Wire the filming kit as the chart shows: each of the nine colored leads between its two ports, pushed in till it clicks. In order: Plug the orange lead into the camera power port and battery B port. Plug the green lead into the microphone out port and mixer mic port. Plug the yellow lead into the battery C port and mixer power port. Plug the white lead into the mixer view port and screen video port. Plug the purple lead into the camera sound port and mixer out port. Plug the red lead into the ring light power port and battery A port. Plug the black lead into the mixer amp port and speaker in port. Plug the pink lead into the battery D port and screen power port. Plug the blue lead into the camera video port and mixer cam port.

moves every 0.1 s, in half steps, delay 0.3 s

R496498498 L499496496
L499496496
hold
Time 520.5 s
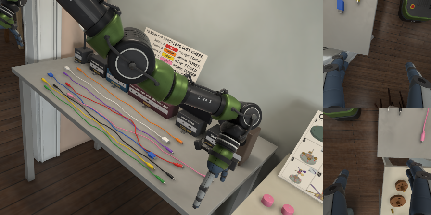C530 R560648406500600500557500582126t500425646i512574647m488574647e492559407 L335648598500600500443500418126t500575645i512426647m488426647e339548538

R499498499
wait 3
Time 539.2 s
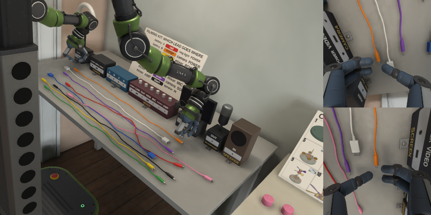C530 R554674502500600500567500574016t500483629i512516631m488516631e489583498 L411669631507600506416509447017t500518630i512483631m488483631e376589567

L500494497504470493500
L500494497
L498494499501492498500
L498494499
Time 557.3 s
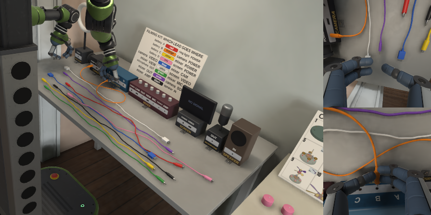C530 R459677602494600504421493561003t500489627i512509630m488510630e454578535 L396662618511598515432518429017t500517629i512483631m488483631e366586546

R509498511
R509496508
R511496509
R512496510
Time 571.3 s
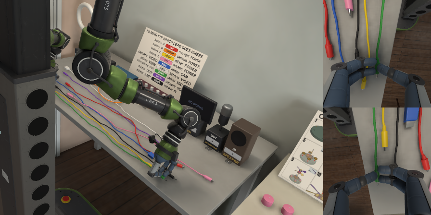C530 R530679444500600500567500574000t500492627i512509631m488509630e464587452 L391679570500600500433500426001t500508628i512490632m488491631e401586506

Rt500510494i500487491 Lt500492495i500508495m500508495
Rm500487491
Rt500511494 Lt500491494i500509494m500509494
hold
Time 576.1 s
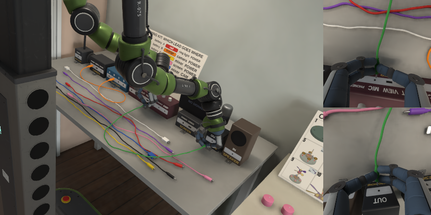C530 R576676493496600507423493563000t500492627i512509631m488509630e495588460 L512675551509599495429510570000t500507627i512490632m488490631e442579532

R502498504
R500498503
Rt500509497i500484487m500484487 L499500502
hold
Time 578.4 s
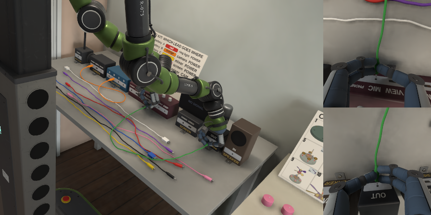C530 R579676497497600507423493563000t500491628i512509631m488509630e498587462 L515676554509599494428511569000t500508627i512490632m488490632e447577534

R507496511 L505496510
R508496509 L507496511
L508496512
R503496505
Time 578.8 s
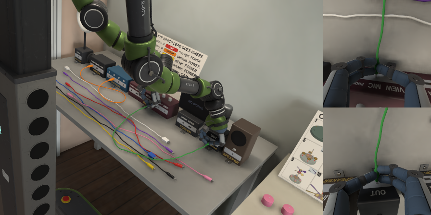C530 R580676497497600507423493563001t500491628i512509630m488509630e499587463 L515676555509599494428511569000t500507627i512491632m488490632e449575534

L505496507t500487492i500516488m500517487
L503496505
hold
hold
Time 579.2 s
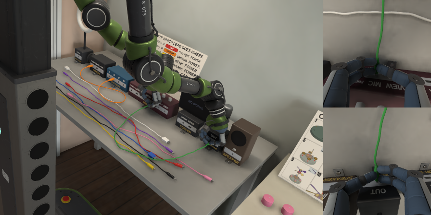C530 R580676498497600507423493563001t500491628i512509630m488509630e500587463 L516676556509599494428511569000t500507627i512491632m488490632e450575535

R500496503 L500498503
R497498500t500507498i500488491m500488491 L497498500t500490494i500512491m500513491
Rt500502499i500495497m500495497 Lt500497498i500504497m500505497
R497498497t500499500i500501500m500501500 L496498499t500501500i500499500m500499500
Rt500498500i500502500m500502500 Lt500502500i500498500m500498500
Rt500497500i500504500m500504500 L496500499t500504500i500496500m500496500
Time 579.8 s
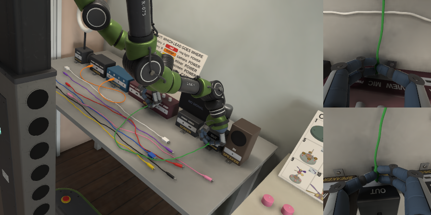C530 R580676498497600507423493563001t500491629i512509631m488509630e499587463 L516676556509599494428511569000t500508627i512490632m488490632e450575535

R494504498500504500500t500496500i500504500m500504500 L495506496499500502500t500505500i500495500m500495500
R492510494 L497510495497500503500
R494510495503504500500m500502500 L497508495497500503500t500503501m500498499
Rt500504501i500495500m500496500 L498504496t500498502i500506499m500506499
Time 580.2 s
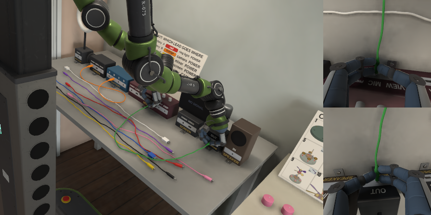C530 R580676498497600507423493563008t500488629i512512631m488512630e499587463 L516676556509599494428511569007t500511627i512487632m488487632e449575535

Rt500504501m500495500 L498500499
R497498500t500504501i500495500m500495500 Lt500497501i500506499
Rt500501499i500499499m500499499 L499498502t500500501i500501499m500501499
Rt500507494i500495496m500495496 Lt500493495i500505496m500505496
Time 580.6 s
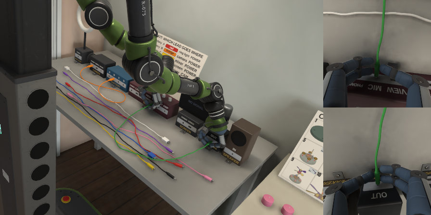C530 R580678497498600509424493564007t500488629i512512631m488512631e499587463 L516677555508599493428510568008t500513629i512488631m488487631e452573535

Rt500514489i500490493m500490493 Lt500487490i500510493m500510493
R499498502t500518486i500485491m500485491 Lt500482486i500514491m500514491
R500496503t500517488i500486492m500486492 L500496503t500484488i500514492m500514492
R502494507 L503494505
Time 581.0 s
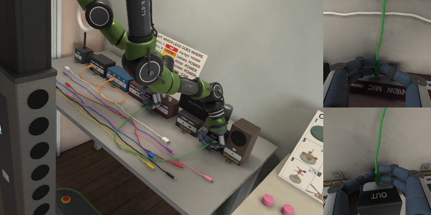C530 R580678497498600509424492564004t500490628i512510630m488511630e499587463 L516677555508599493428510569004t500511628i512490630m488489630e452573535

R508494512 L508494512
R513494516 L513494516
R519492521 L519492521
R521492525 L522492524
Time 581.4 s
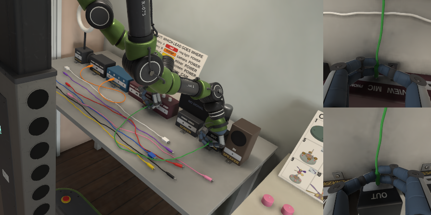C530 R580677497497600509424492565003t500491627i512510630m488510630e500587463 L516677555507599493428510569002t500510627i512490630m488490630e453572535

R519492524
L517492517
R514490517 L516490516
R513488516
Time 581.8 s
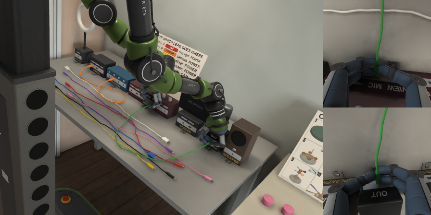C530 R581677498497600508424492565003t500491627i512510630m488511630e502586465 L517677556507600493428510569002t500509627i512490630m488490630e458569537

R508490512 L509492511
R504494508 L506494505
R500496503 L502496501
R496498499 L497498497
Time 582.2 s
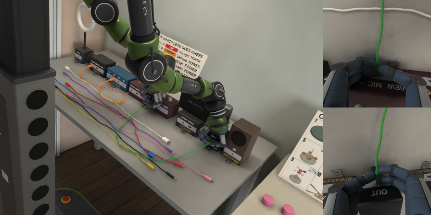C530 R581677498497600508424492565003t500491627i512510630m488511630e502586464 L517677557507600493428510569002t500509627i512490630m488490631e457570537

R496498499498500499500 L497498497
hold
hold
hold
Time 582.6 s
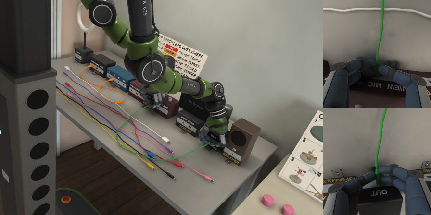C530 R581677498497600509424492564003t500491627i512510630m488510630e501586464 L517677556508599493428510569002t500509627i512490630m488489631e454572536

Rt500514491i500488493m500488493 Lt500487491i500512493m500512492
R497498503t500506496i500495496m500494496 L499498502t500495497i500505497m500506496
R497496503t500496501i500503500m500502500 Lt500504501i500497500m500498499
R499496502t500493502i500505500m500505500 L499496502t500507502i500494500m500495500
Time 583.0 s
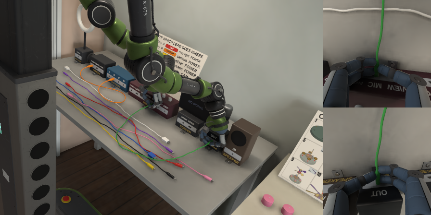C530 R581677498498600508424493565003t500490627i512510630m488510630e500586464 L517677556508599493428510568002t500509627i512490630m488490631e454572536

R499492502t500493502i500506500m500505500 L499492502t500507502i500494500m500495500
R497488500t500494501m500505500 L497488500t500507502i500495500m500495500
R497482497t500497500m500503500 L493478496t500503501m500497500
R492476494t500499500m500501500 L484468491m500499500
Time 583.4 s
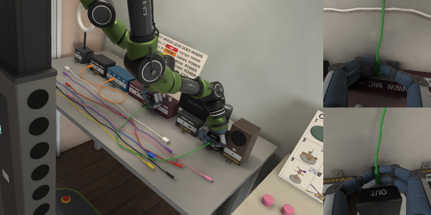C530 R581677498498600508424493565012t500485629i512514630m488514630e500586464 L517677556508599493428510569012t500515628i512486630m488486630e454572536

R486466483 L454458480t500499500
R475458471500502500500 L419456469500498500500
R465462458500512500500 L390464470499490502500
R459470450500522500500 L375478478499478502500
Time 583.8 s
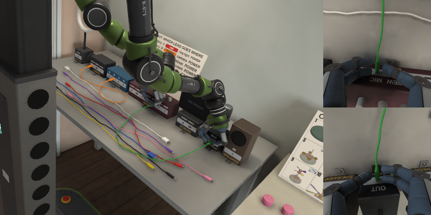C530 R580673497498600508424493565018t500482629i512517630m488517630e498587462 L514671555508599493428510568018t500518629i512483630m488483630e446577534

R455482444499534502500 L369490497500466503500
R454490443499542502500 L368498514500458503500
R453496444496546502500 L369500525499454504500
R451498443496546502500 L371502529499452504500
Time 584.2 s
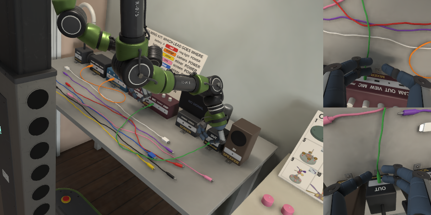C530 R573668488499600508433493574018t500482629i512517630m488517630e490588457 L493668552508600494419510558017t500518629i512483630m488483630e424586531

R450498445496546502500 L371502530499452504500
R448500443496548502500 L371502530499452504500
R450500445497548500500 L371502530500454506500
R448502443497548503500 L371502530500454506500
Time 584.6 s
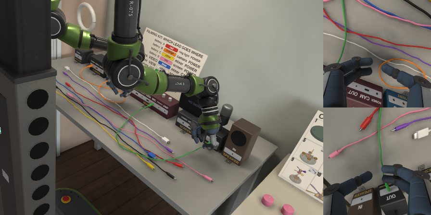C530 R565668479500600507456494590018t500482629i512517630m488517630e484589453 L472668557507600495406509534017t500518629i512483630m488483630e406589528

R449500446497546503500 L372502531500454506500
R449502446497546503500 L372500531502452504500
R449502446496548502500 L372500531502452504500
R450502445497548500500 L372502528502452504500
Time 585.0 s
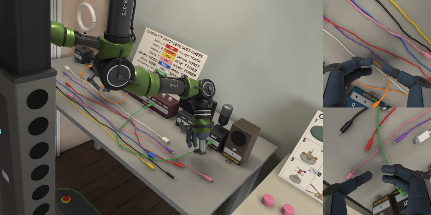C530 R558668471500600506479494598018t500482629i512517630m488517630e478589451 L452668562506600497401506510017t500518629i512483630m488483630e393588523

R448500443496548502500 L372502528500452506500
R450500445499546502500 L372502528500452506500
R450502445497546503500 L372502531500454506500
R451502446497546503500 L372502531502454504500
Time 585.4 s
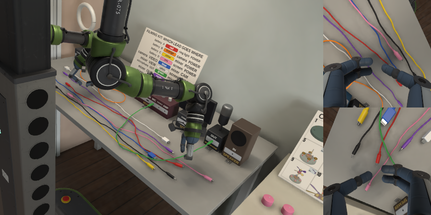C530 R548668460501600504511496599018t500482629i512517630m488517630e472588449 L428669567505600498402504479017t500518629i512483630m488483630e387587513

R450502445496548502500 L372502531500454506500
R451502446496548502500 L372502531500452506500
R453504450496548502500 L381502530500452506500
R458506457496546502500 L394504526500454506500
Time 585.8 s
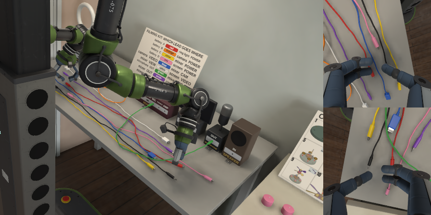C530 R540669451501600502538497593018t500482629i512517630m488517630e466587449 L407669573504600499412503453017t500518629i512483630m488483630e392586505

R469508469499542502500 L421508520500458506500
R480508478499536502500 L447510513500464506500
R489508485499524502500 L469508508500476506500
R494506492 L483506504
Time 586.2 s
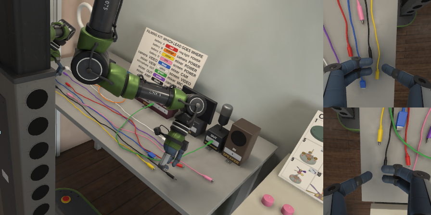C530 R534670444501600501561499580018t500482629i512517630m488517630e463586451 L390670576502600499427501431017t500518629i512483630m488483630e400586507

R497504495
R497502497 L496502502
hold
R498500499
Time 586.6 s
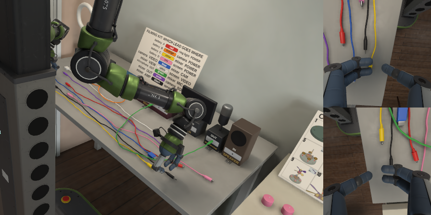C530 R533671443500600500567500575018t500482629i512517630m488517630e463587452 L387671577500600500433500426017t500518629i512483630m488483630e402587509

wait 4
R501500498 L501500498
hold
L501502498
hold
hold
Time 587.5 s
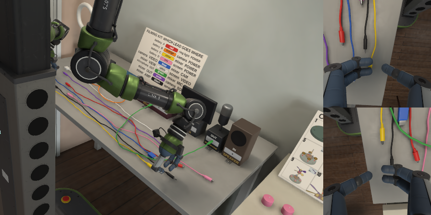C530 R533671443500600500567500575018t500482629i512517630m488517630e463587452 L387671577500600500433500426017t500518629i512483630m488483630e402587509

hold
B500501500
B503509500
B508523500
B511535499
